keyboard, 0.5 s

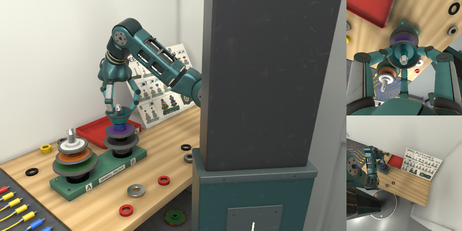R -173 352 838, 0 100 0, 75 0 -66, 64, tips 0 -39 152, 36 21 153, -36 21 152. Base. Camera 541, 0 41 91, 100 1 0

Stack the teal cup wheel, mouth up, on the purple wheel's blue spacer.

> f3 x15 thumb 0 -12 2 index 13 8 4 middle -12 7 3
